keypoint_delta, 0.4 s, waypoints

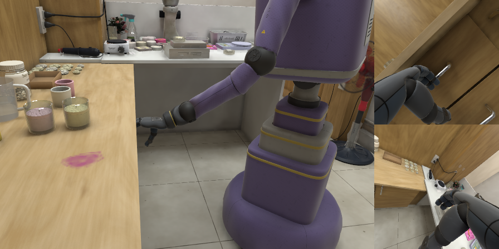R 136 -6 1302, 0 100 0, -82 0 57, 83, tips 17 -11 104, 26 92 107, 7 92 107. L -152 474 888, -49 87 -9, 85 50 15, 54, tips 16 -5 106, 26 -75 106, 7 -75 106. Camera 544, 2 42 91, 100 -4 0

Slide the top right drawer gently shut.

R500500499500499501500499501 L496499499507503502499500500t500500500i500501500m500499500
